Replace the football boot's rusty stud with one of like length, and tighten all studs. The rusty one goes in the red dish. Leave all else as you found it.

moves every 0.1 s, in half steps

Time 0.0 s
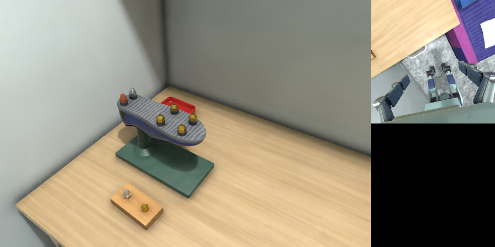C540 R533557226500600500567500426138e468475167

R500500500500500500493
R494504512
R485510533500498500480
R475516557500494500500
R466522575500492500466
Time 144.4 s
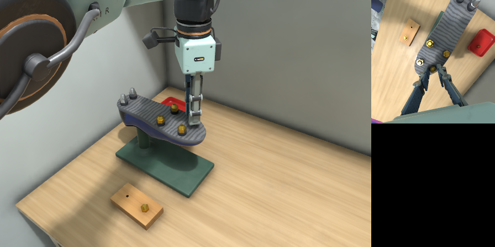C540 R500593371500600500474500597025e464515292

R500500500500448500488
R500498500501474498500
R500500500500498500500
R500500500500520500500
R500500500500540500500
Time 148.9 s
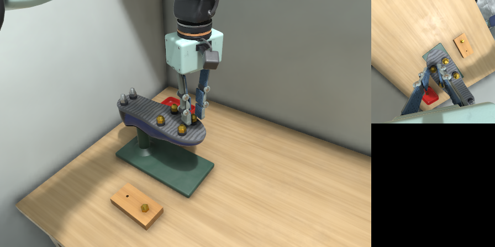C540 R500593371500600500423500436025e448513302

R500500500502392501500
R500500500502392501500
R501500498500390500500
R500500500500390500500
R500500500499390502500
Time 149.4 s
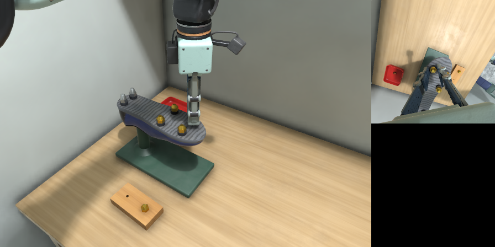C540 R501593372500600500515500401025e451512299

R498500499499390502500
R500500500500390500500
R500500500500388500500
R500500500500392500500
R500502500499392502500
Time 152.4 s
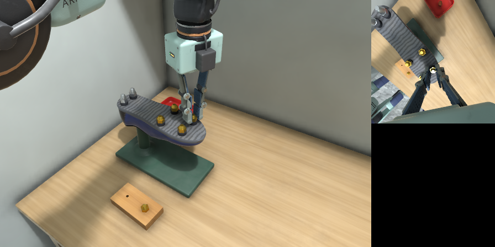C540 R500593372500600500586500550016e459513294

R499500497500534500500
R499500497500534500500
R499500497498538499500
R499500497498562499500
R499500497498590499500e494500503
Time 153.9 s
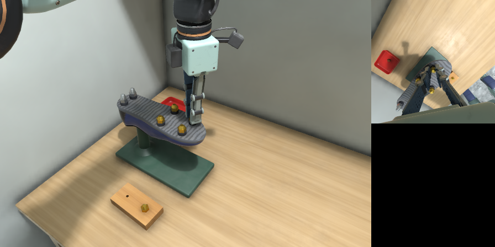C540 R501593372500600500533500406016e453512298

R499500497500562500500
R498500499498588499500
R498500499498602499500
R498500499500604500500
R498500499500604500500
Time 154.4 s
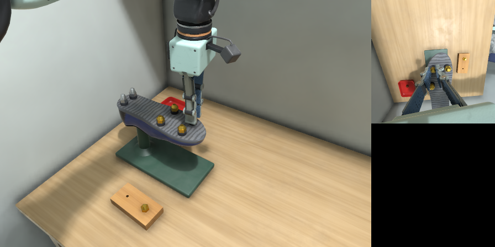C540 R500593371500600500451500413016e450512300

R498500499500604500500
R498500499500602500500
R500498500498604499500
R500498500498604499500
R500498500500596500500
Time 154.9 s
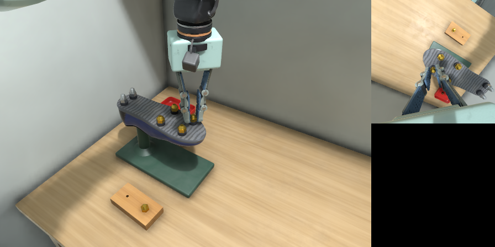C540 R500593371500600500400500491016e447513303

R500498500500560500500
hold
hold
hold
hold
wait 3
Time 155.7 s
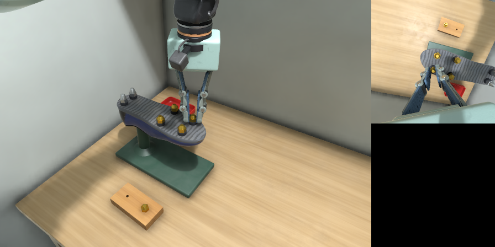C540 R500593371499600500400499508016e446514303

R500496500500486500510
R500496500500466500509
R501500498500434500500
R500502500500404500500
R500500500500390500500
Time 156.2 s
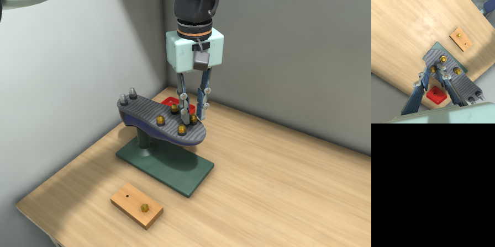C540 R500593371500600500412500453025e447513302

R500500500500392500500
R500502500500392500500
R500502500500390500500
R500500500499390502500
R498500499499390502500
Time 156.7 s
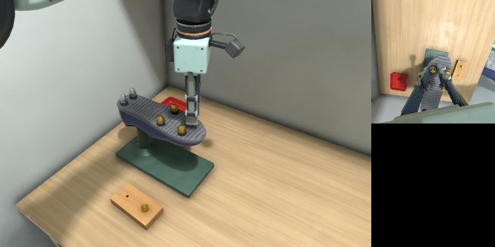C540 R500593371500600500495500400025e451512299

R500500500501392503500
R500500500502390501500
R500500500500390500500
R498500499500392500500
R500500500499392502500
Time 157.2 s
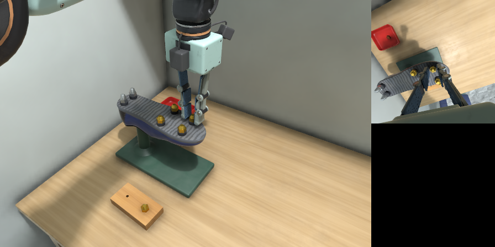C540 R500593371500600500583500444025e455512297

R500500500499390502500
R499500502500388500500
R500500500502390501500
R500500500499390502500
R500502500500392500500
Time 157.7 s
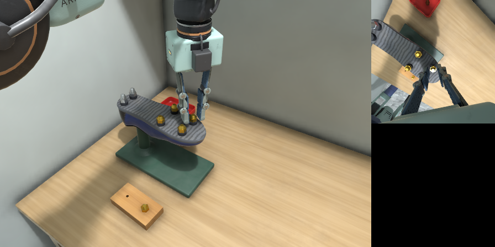C540 R500593371500600500591500543025e459513294

R499502502500392500500
R501498498500392500500
R500500500499390502500
R500500500501388503500
R500500500502392501500
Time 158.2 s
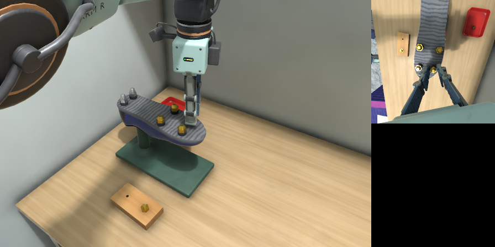C540 R500593371500600500510500599025e463514292

R500500500500394500500
R497500501500420500500
R499502502500448500488
R501500498500474500500
R500500500500498500500
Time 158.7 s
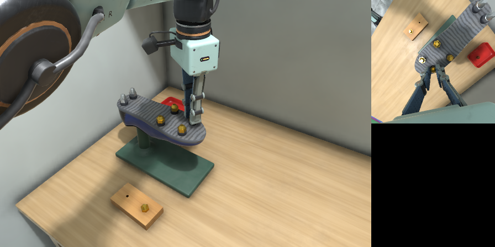C540 R500593371500600500458500591017e465515291

R500500500500520500500
R500498500500540500494
R500500500500566500500
R500500500501592498500
R500500500500602500500
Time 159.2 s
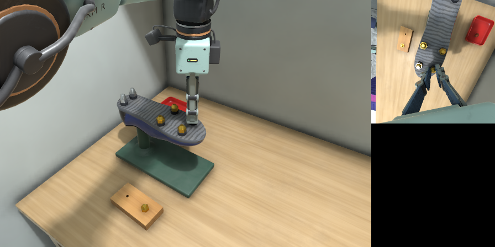C540 R500593371500600500515500599016e463514292

R501500498500602500500
R501500498498602499500
R501500498498604499500
R501500498498604499500
R501500498498602499500
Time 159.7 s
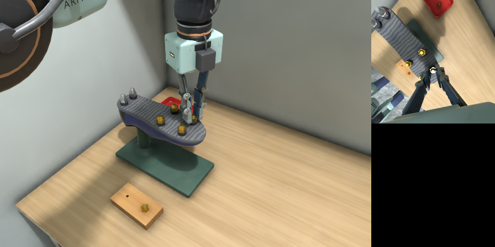C540 R500593372500600500585500552016e460513294

R499500497498602499500
R499500497498602499500
R499500497498602499500
R499498497498602499500
R499498497498602499500
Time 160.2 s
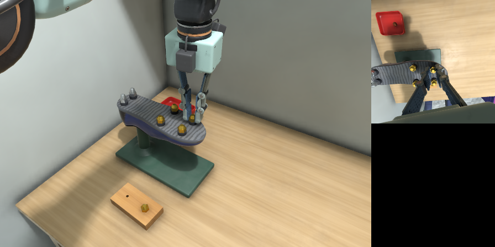C540 R501593372500600501587500451016e456512296

R499498497498604499500
R499498497498604499500
R497498496498604499500
R497498496498602499500
R497498496498602499500
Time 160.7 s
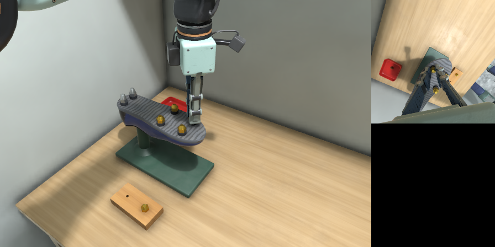C540 R501593372500600500510500400016e452512299

R499498497498602499500
R498498499498596499500
R498498499500560500500
hold
hold
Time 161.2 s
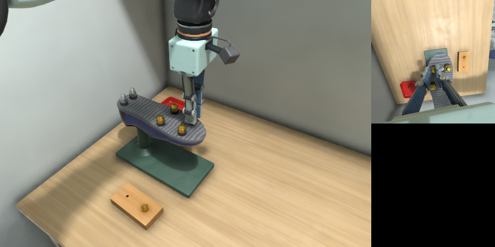C540 R501593371500600500455500411016e449512300

hold
R498498499500526500490
R498498499500552500500
R498498499500558500500
R498498499500550500500
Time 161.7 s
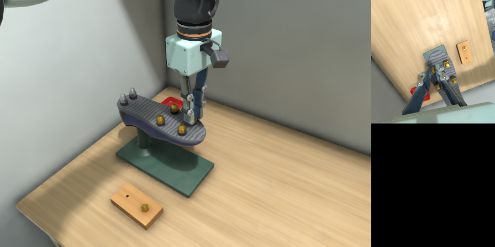C540 R500593371500600500428500431016e448512301

R498498499500536500500
R500498500500526500500
R500498500500520500500
R500498500500518500500
R500498500500520500500
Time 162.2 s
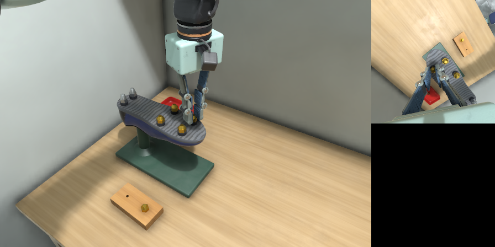C540 R500593371500600500414500448016e447513302

R500498500500518500500
R500498500500514500500
R500498500500510500500
R500498500500508500500
R500498500500508500500
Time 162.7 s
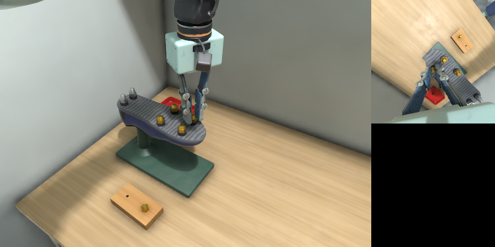C540 R500593371500600500409500457016e447513302

R500498500500506500500
R500498500500506500500
R500498500500508500500
R500500500500500500500
hold
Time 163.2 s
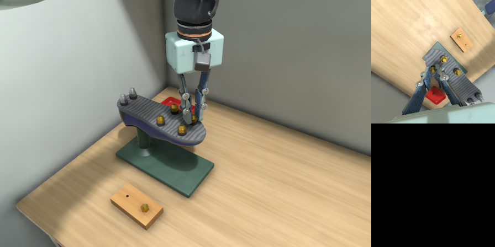C540 R500593371500600500409500459016e447513302

hold
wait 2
R500500500500500500510
R500500500500500500508
hold
hold
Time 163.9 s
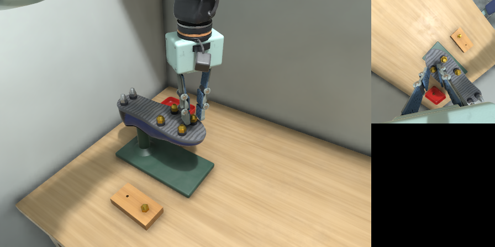C540 R500593371500600500409500459024e447513302

R500498500
R500478500
R498454499500498500512
R497442494500494500500
R491442486500488500534
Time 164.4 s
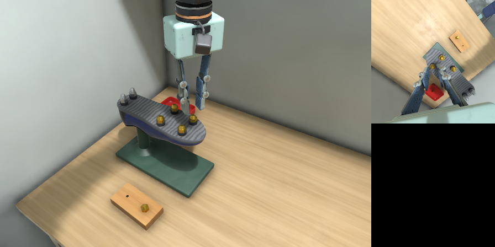C540 R500584370500600500410500456024e447511301

R488454480500480500500
R483468476500476500540
R483476476499474502540
R483476476499474502540
R484476474498474499540
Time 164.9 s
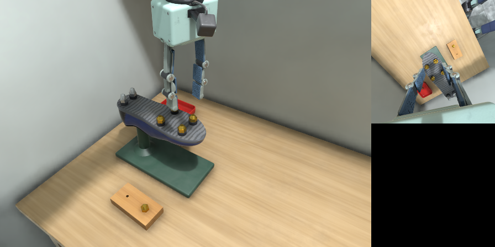C540 R496575364500600500423500437061e443502294

R484474474498474499540
R483476476500474500540
R483478476499474502540
R486480479499478502539
R490484484500484500528
